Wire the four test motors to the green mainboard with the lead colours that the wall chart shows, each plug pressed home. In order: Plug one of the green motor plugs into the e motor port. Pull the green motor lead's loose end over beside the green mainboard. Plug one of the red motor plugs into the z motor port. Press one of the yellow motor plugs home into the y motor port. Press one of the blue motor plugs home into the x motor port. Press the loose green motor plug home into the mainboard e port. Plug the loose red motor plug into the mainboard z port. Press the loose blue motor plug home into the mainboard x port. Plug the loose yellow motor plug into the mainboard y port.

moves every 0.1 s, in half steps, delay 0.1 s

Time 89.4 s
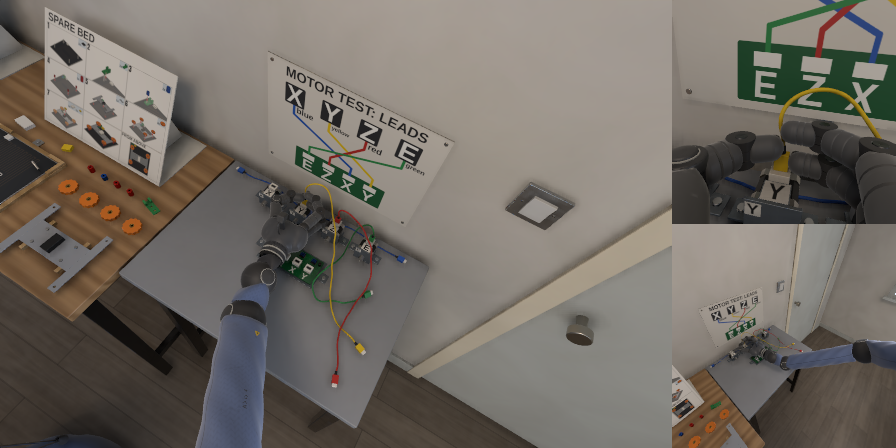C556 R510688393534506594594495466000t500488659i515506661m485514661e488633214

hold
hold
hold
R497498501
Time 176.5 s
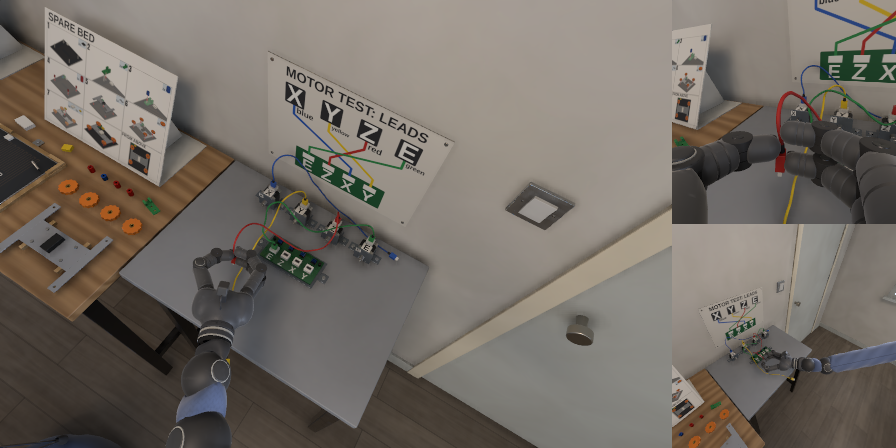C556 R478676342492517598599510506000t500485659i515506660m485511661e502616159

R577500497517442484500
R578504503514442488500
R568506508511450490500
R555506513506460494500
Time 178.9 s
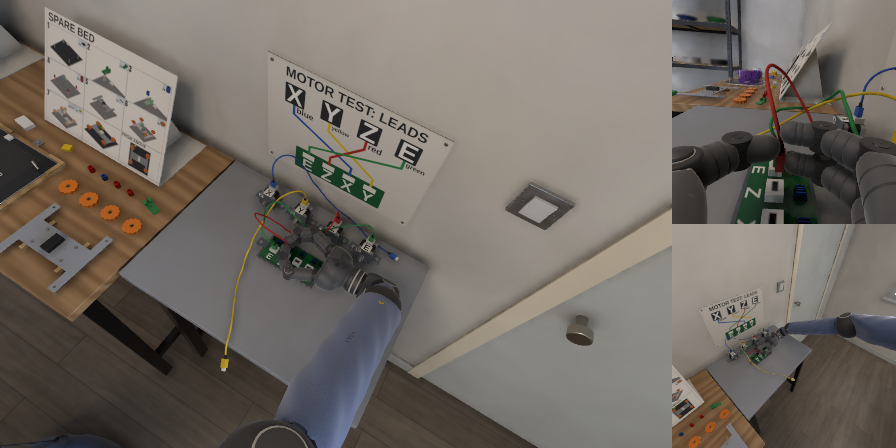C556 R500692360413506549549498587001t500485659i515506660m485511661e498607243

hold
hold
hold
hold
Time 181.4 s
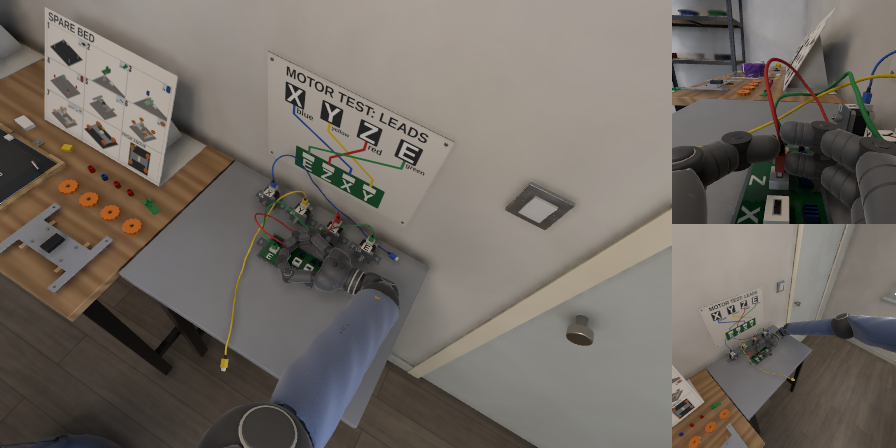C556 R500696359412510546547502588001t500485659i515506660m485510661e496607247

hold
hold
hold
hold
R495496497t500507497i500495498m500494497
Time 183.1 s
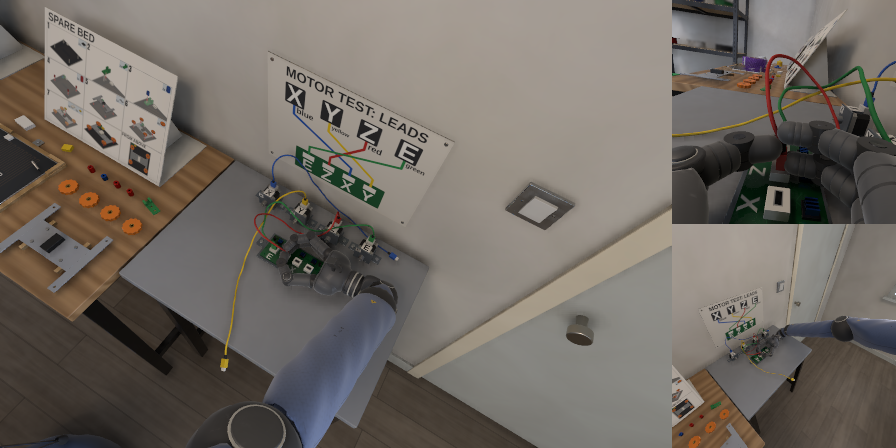C556 R499698358412511546546491589000t500487659i515504659m485511661e494609248

hold
R494510494
R495504497
R495498497
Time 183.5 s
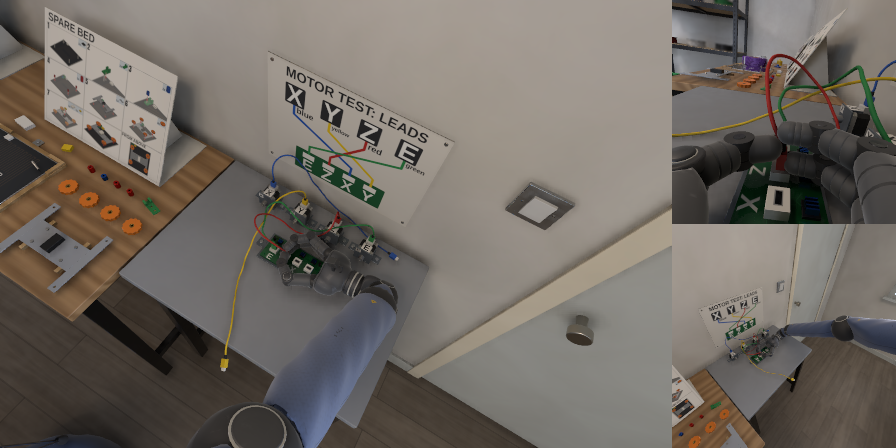C556 R500698358412511546546492589000t500487659i515504659m485511661e494609248

R495494497
R495494497t500513491i500493494m500488492
Rt500502497i500506499m500500497
Rt500494500i500514501m500508499
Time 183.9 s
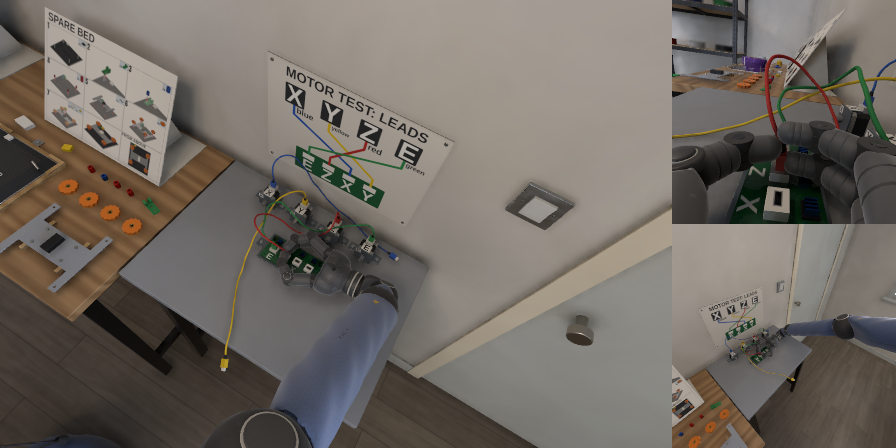C556 R499697358412511546546492589000t500486658i515506659m485511660e496608245

Rt500492501i500514501m500509500
Rt500492501i500513501m500508500
R497494498t500497500i500505500m500503500
Ri500501500
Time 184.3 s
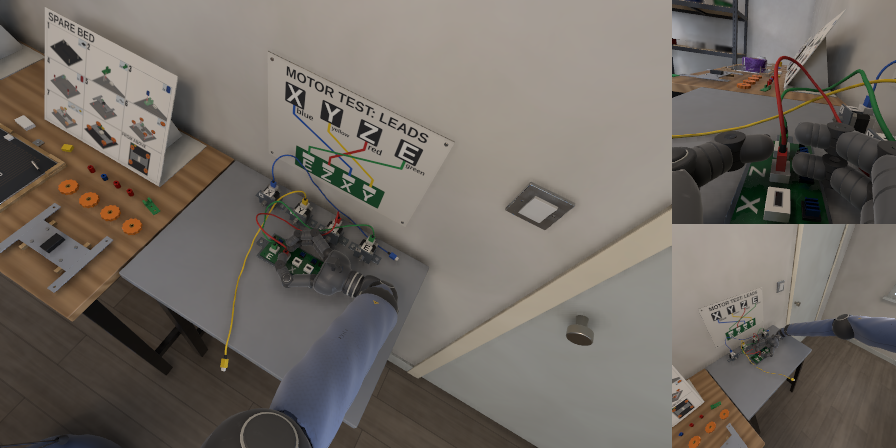C556 R499698358412511547546492588019t500478659i515521660m485520660e496608245

Rt500501500
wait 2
R510488487
R522478476503502499500
R526466469514506492500
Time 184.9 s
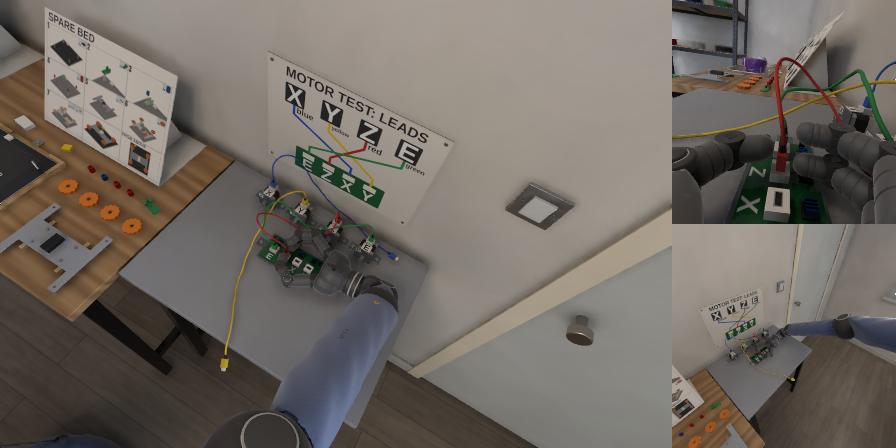C556 R500697358412510547546492588018t500479659i515520660m485519660e497607245

R517460468527510483500t500497500i500503501m500503501
R513456471537516474500t500488500i500511501m500511501
R508458475546522467500t500483504i500519507m500519507
R506456475552528461500t500482513i500520516m500520516
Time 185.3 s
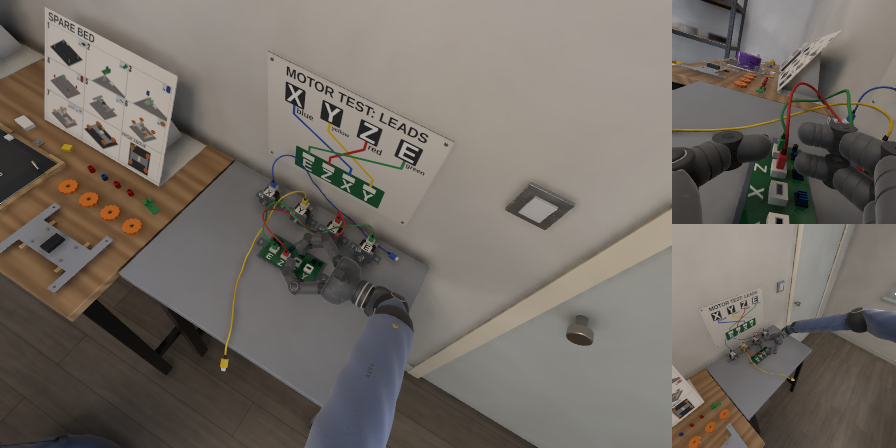C556 R506689351418511556551467580032t500472659i515526661m485526661e511601219

R506454475555534456500t500477516i500525515m500526515e519512354
R511450474552542452500t500472512i500527509m500527509
R512450472548548452500t500470505i500527503m500527503
R517448473544552452500t500472501i500525501m500525501
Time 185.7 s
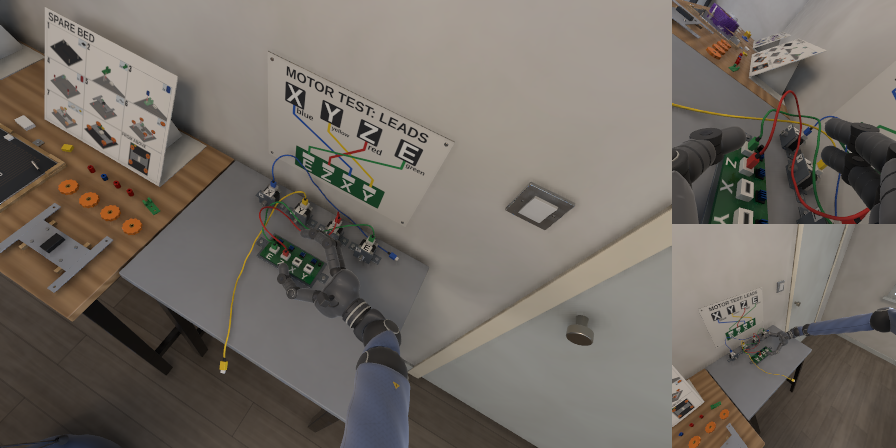C556 R508680347439509579549426546096t500441676i515559678m485559678e516600188

R518450474536558449500t500473500i500526500m500526500
R523452477526562450500t500485501i500515501m500515501
R527454479518566452500i500510499m500510499e493496435
R532460482508566453500t500497500m500504500
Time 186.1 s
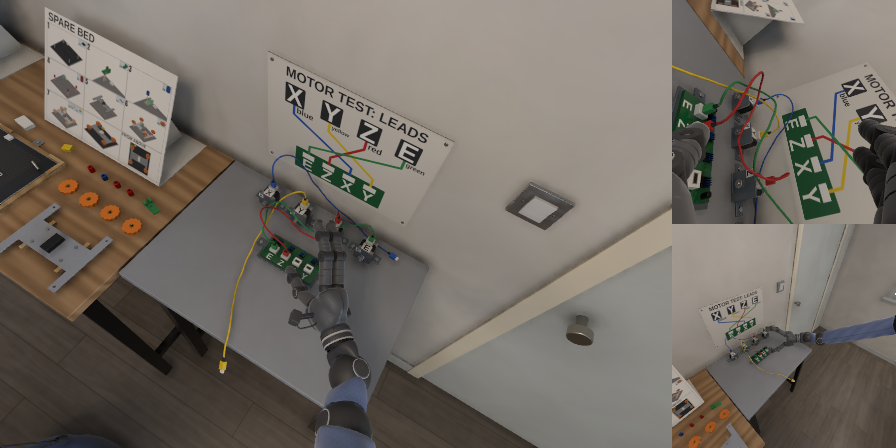C556 R513672343472504596532406514152t500411677i515587678m485587678e515599172

R536468487496566457500t500497499
R537476492485566463500m500501500
R539482498478568468500i500501500e467558496
R541488502468566471500e444596503
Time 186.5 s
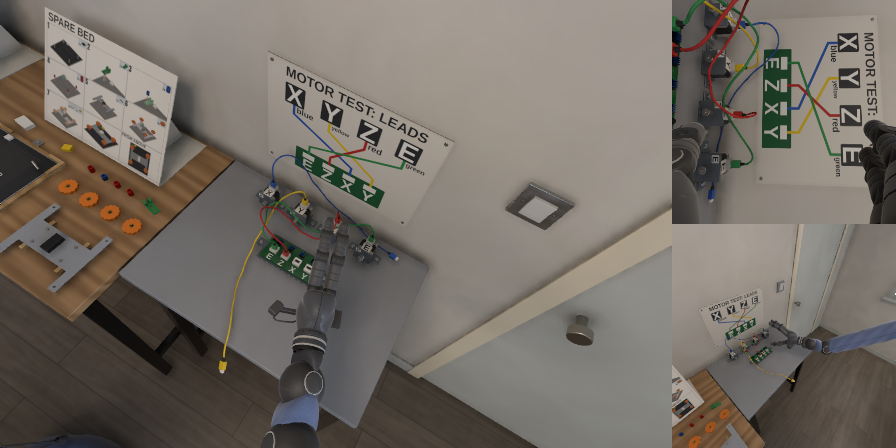C556 R523665341519507598505400506152t500409677i515590678m485591678e514599165

R545496504459564479500e429618517
R546500505453562485500e436606555
R544508508448558494500
R544510515444554503500
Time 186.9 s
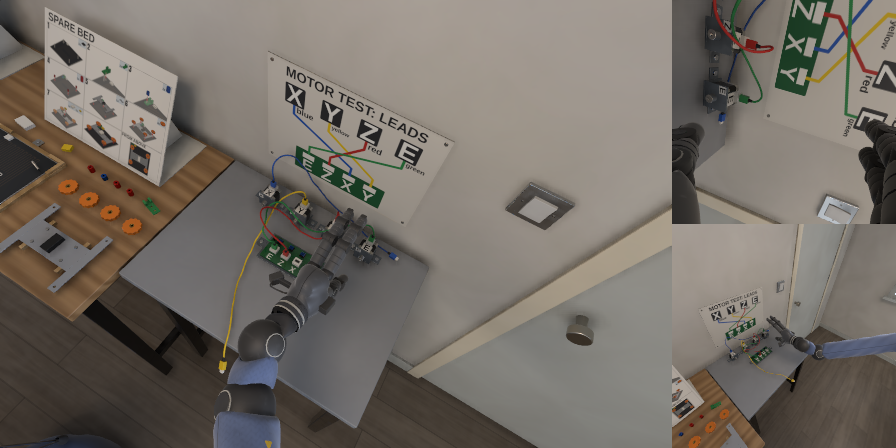C556 R534665341561524575496406533152t500408677i515591678m485591678e503618169

R541518521440550515500
R543522522438548525500
R539520521444540531500
R532520517452530536500
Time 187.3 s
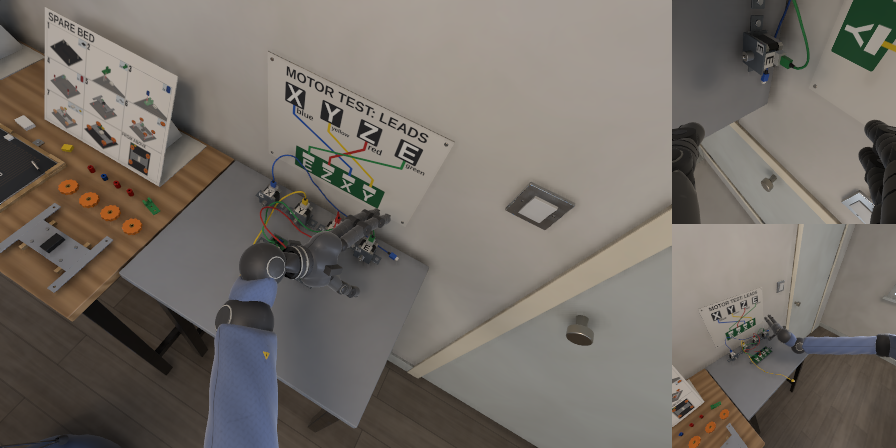C556 R546670344577557528525432569152t500408677i515591678m485591678e494629201

R525524513460524539500
R523524512467520543500
R520528512474514547500
R519532514478512552500
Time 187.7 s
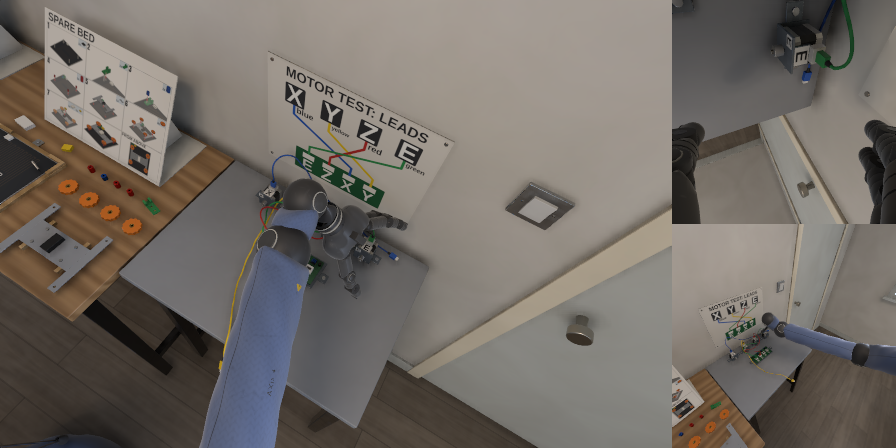C556 R552675346563578501549459577152t500408677i515591678m485591678e482637219

R519538511483508558500
R518544513493504566500
R513548510503500565500
R505540508511498556500
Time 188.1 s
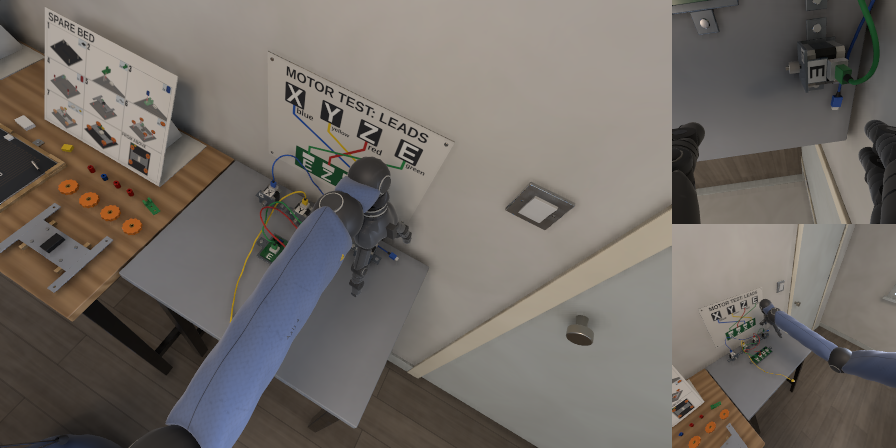C556 R557686349519597488563497577152t500408677i515591678m485591678e467633253

R500534504510498537500
R495526504507498519500
R493514503503500507500
hold
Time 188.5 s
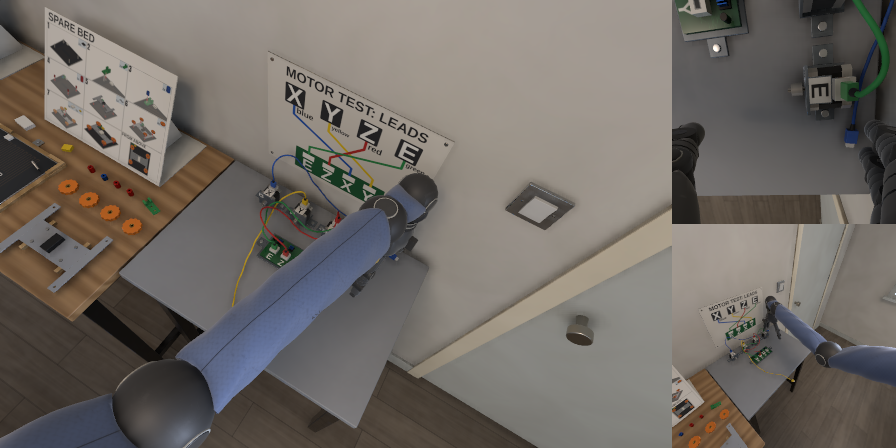C556 R556694350495600494561508579152t500408677i515591678m485591678e466627262

hold
R498496499
R498498499
R500506493500498500500
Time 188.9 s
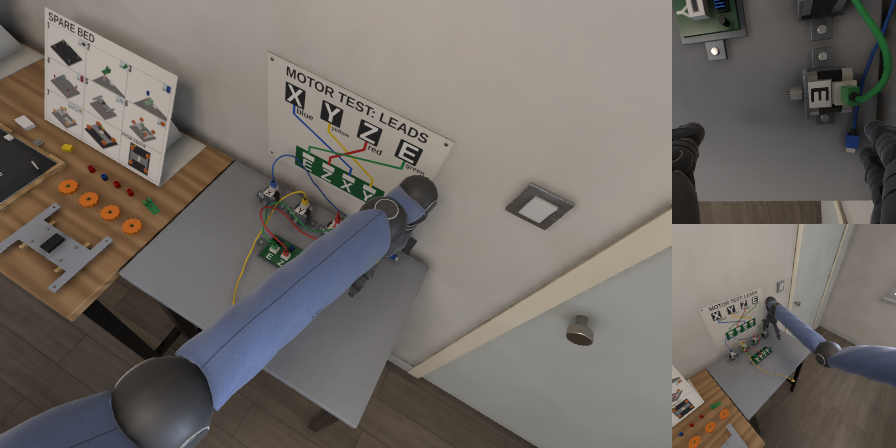C556 R556694351495600494562508578152t500408677i515591678m485591678e466627262

R499516486499496502500
R499520486
R497516493
R497508498
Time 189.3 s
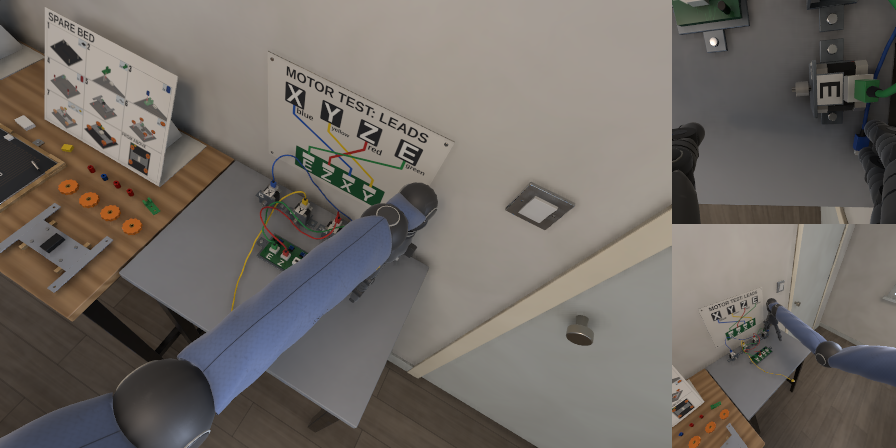C556 R557699349494600493560509579152t500408677i515591678m485591678e467628261

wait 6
R498496499
hold
hold
hold
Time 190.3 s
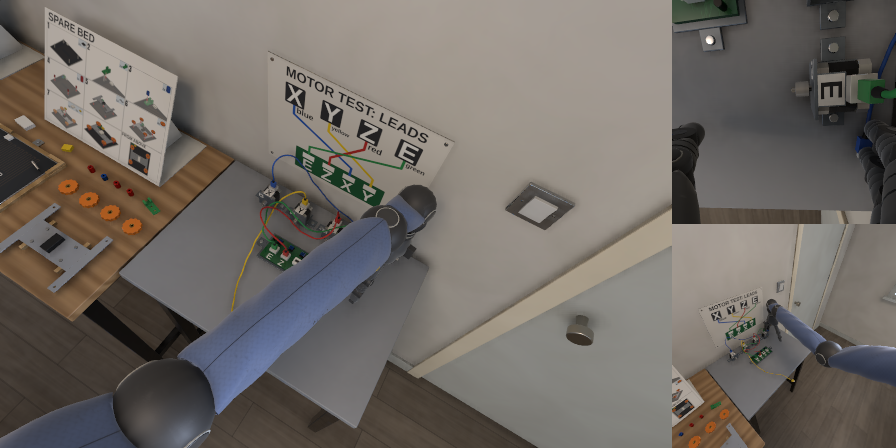C556 R557699349494600493560509579152t500408677i515591678m485591678e467627261

R497498498
R497502498
R498504499
R497496498
R497494498
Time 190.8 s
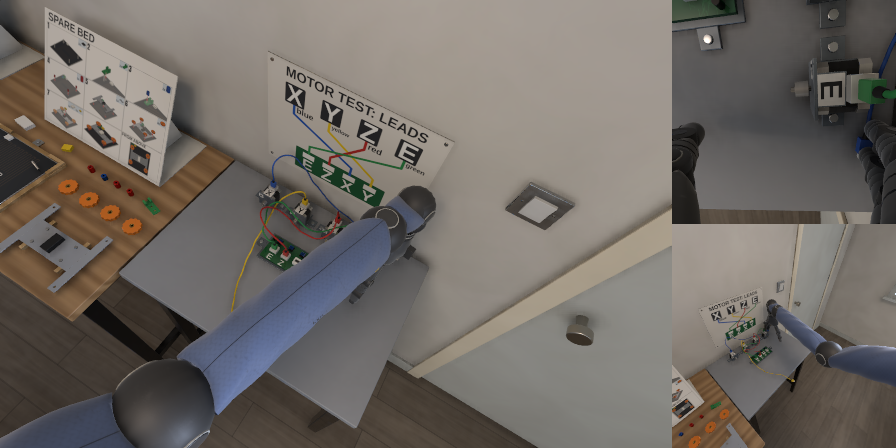C556 R557700349495600493560509579152t500408677i515591678m485590678e467628261

hold
hold
hold
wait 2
R496498500497498501500
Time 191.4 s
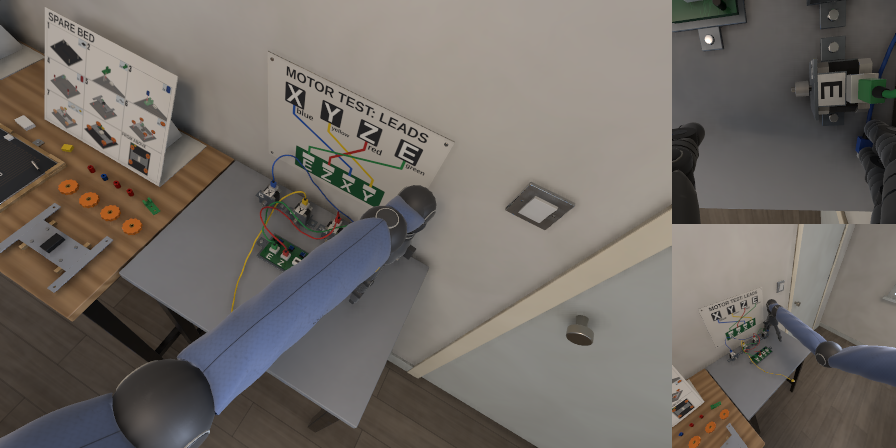C556 R557699349494600493560509579152t500408677i515591678m485591678e466628261

R494500499m500499500
R501500491
R508500484
R515498479m500498501
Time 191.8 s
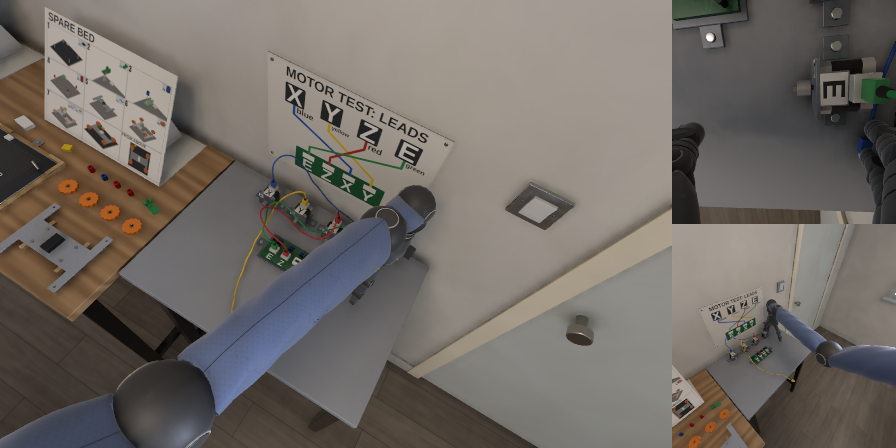C556 R558700347495600492559509580152t500408677i515591678m485592677e467628260

R515498479
R516498477
R515498479m500497501
R515498479m500497502
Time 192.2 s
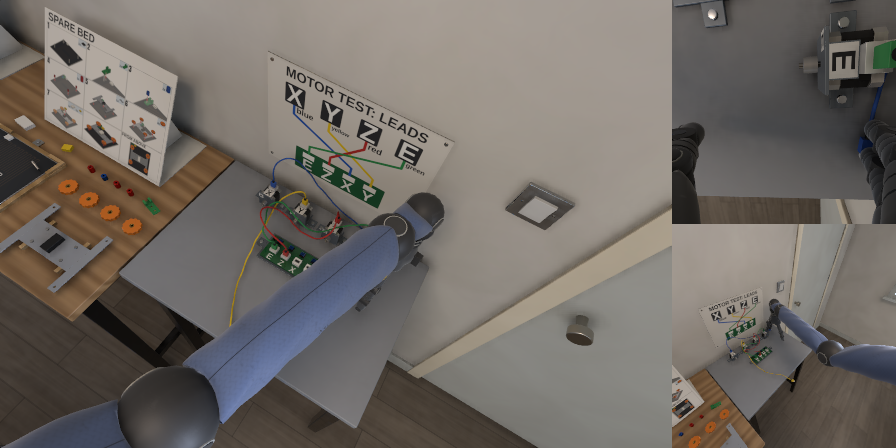C556 R562700344494600493559509580152t500408677i515591678m485592677e469628258

R514496481m500497502
R509492485
R503486495m500496501
R502488508
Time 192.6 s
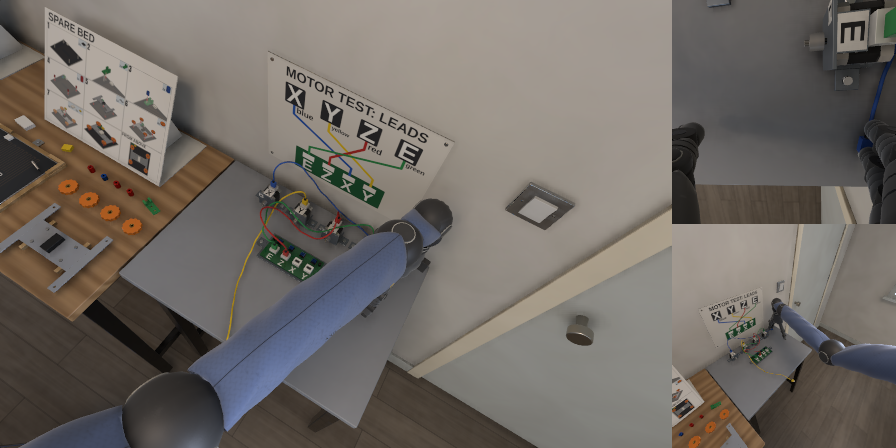C556 R564699341494600492559509580152t500408677i515591678m485591678e470628257

R504490516m500499500
R506494520m500502499
R506494520
R503494511
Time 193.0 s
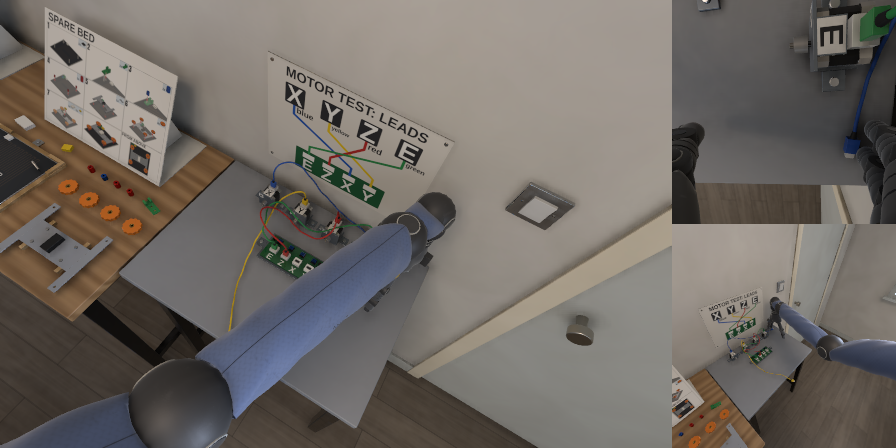C556 R566698345494599492559510580152t500408677i515591678m485589678e472623260

R499496502m500501500
hold
hold
R496494500
hold
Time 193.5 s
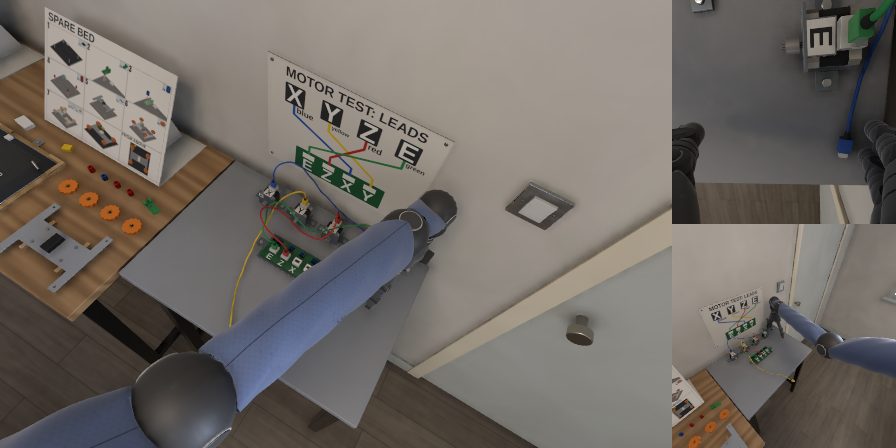C556 R566698345494599492559510580152t500408677i515591678m485591678e473621262

Re511496509
R497494498e510512506
Re509522505
Re510522506
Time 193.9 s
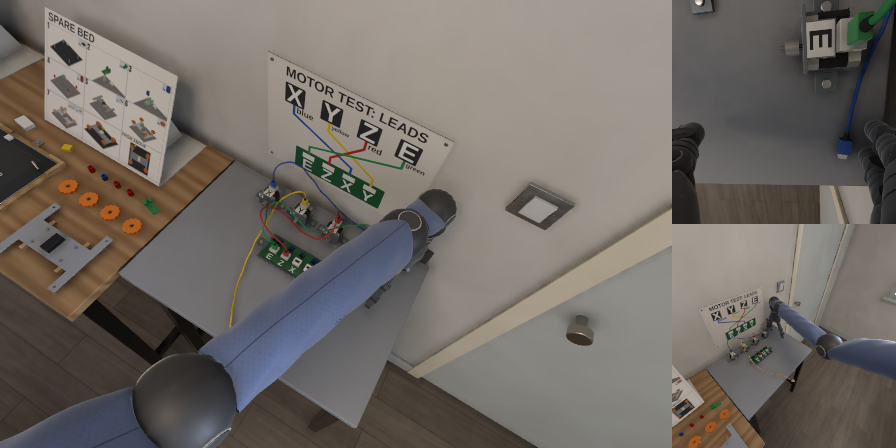C556 R566698346494599492559510580152t500408677i515591678m485591678e473626261

Re511520509
R498496499e511518509
Re511512509
R497496498
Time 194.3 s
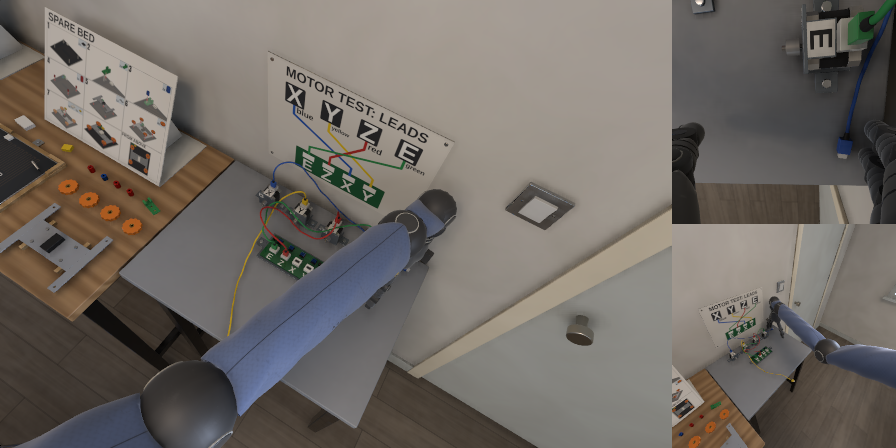C556 R566698346494600492559510580152t500408677i515591678m485591678e473631261

hold
hold
hold
hold
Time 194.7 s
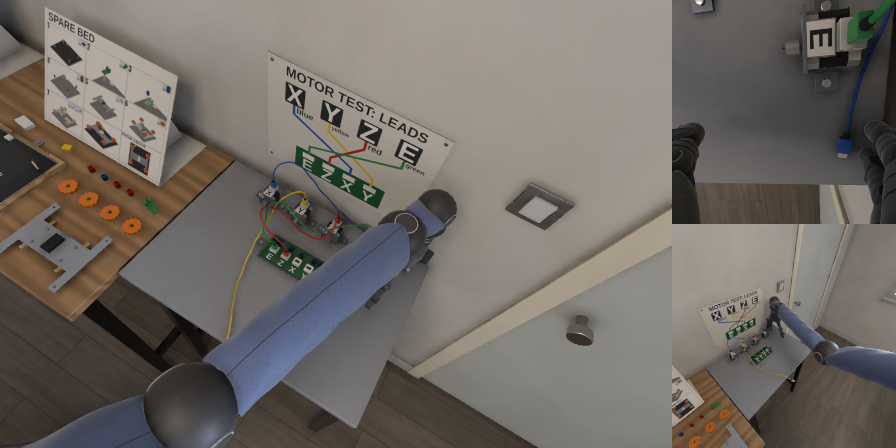C556 R566698346494599492559510580152t500408677i515591678m485591678e473633261

R498504499
R498512499
R497510498
R495504497501502498500t500503500i500497500m500497500
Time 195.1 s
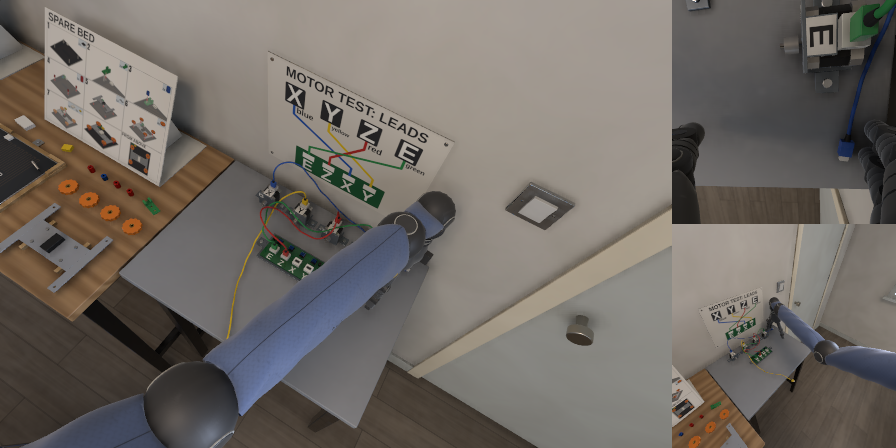C556 R566701346494599492559510580152t500408677i515591678m485591678e473633261

R494498499500504500500t500505502i500495502m500496502
R493496500500506500500t500502500i500497500m500498500
R493494503500508500500t500504501i500496501m500497501
R495496504499508502500t500513504i500490503m500490503
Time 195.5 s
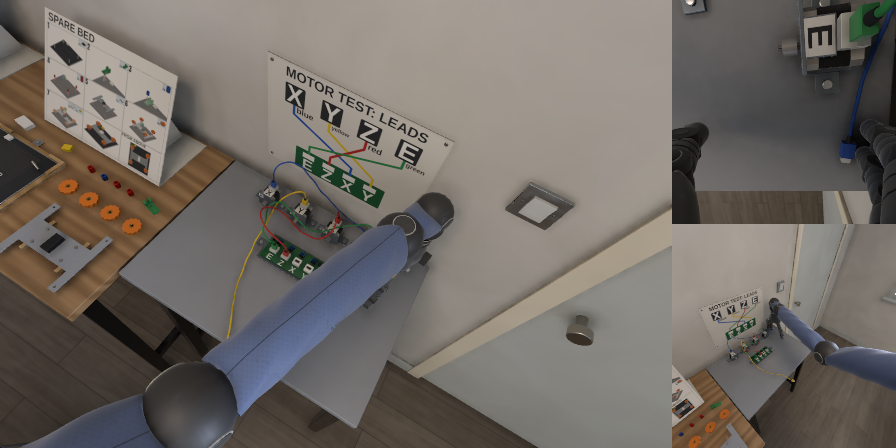C556 R566701346494599492563510577151t500412678i515586679m485587679e473633261

R495496504497508501500t500502499i500497499m500498499
R495496504498508499500t500499497m500500498
R493498503500508500500t500497497i500501498m500501498
R495496504499508502500t500502499i500497499m500498499
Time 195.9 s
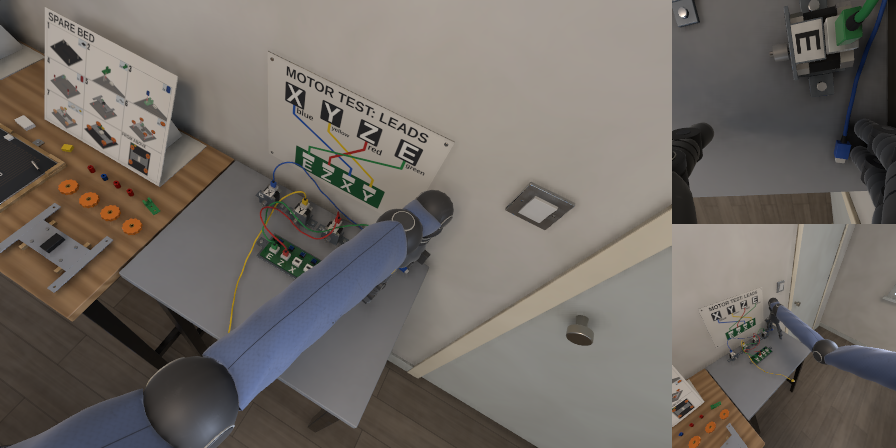C556 R565701347493599491567511574143t500416677i515581679m485583679e473632263

R495494504499508502500t500504500i500496500m500496500
R496496502500508500500t500505500i500496500m500496500
R496496502500508500500i500496500m500496500
R496496502497508501500t500506500i500496500m500492500
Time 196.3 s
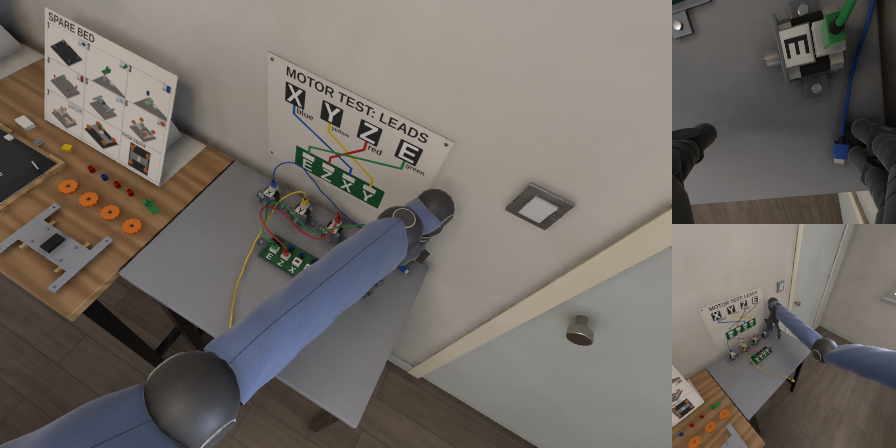C556 R565701348491599492571512569133t500422677i515576678m485579678e473630264

R495496504497508501500t500502500i500496500m500496500
R496496502499508502500t500505500i500495500m500496500
R496496502500508500500t500501500i500495500m500496500
R497496501500508500500t500505500i500495500m500496500
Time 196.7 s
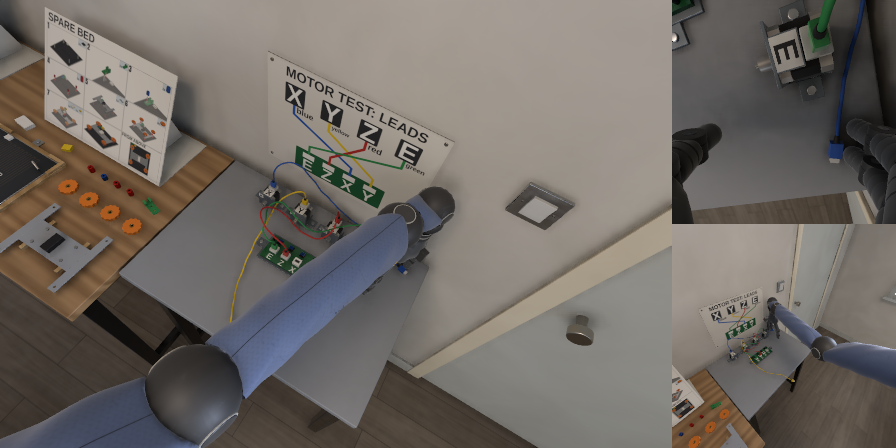C556 R565701349490599491575513565124t500426677i515571678m485574678e474628266

R498496503499508502500t500507500i500495500m500495500
R498496503499508502500i500495500m500495500
R496496502499508502500t500506500i500495500m500495500
R497496501499508502500i500495500m500495500e513478513
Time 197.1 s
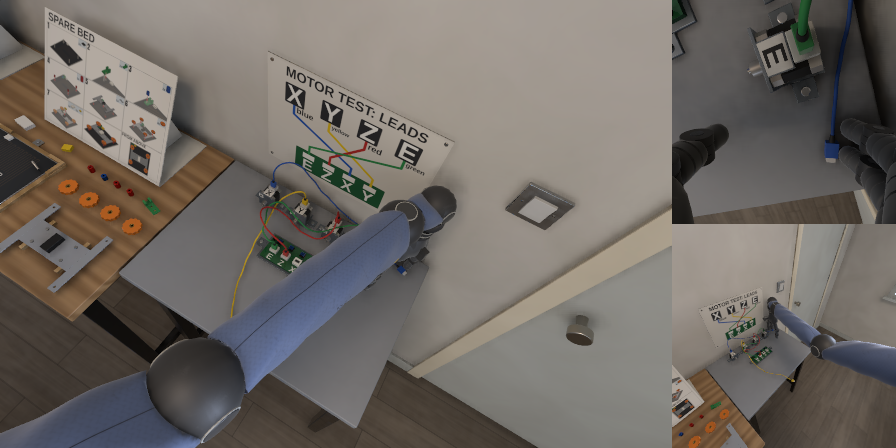C556 R565701350489599491578514561112t500433677i515565678m485569678e475626267

R497496501499508502500t500506499i500495500m500494500e513476513
R497498501500508500500t500504499i500495500m500494500
R497498501500508500500t500506500i500495500m500494500
R497498501498508499500i500495500m500494500
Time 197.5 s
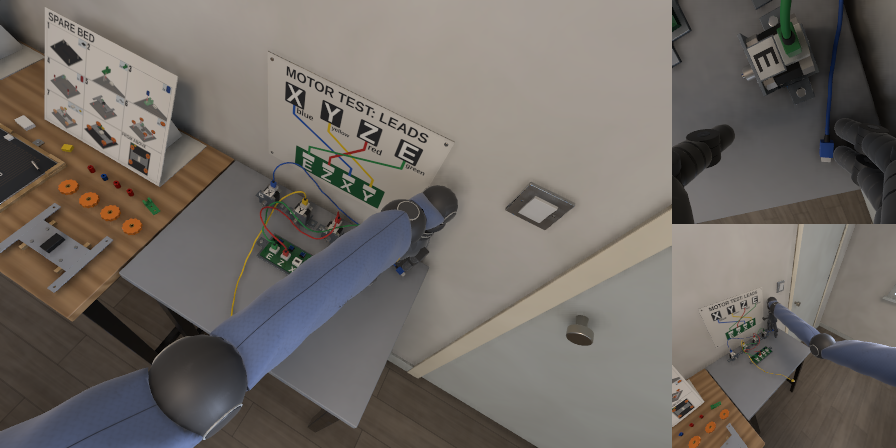C556 R565701351488599492582515555098t500440676i515559678m485562678e475625268

R498496499498508499500t500501500i500495500m500494500
R498496499500508500500t500504500i500495500m500494501
R498496499500508500500t500506500i500495500m500494500
R497496501500508500500i500495500m500494500
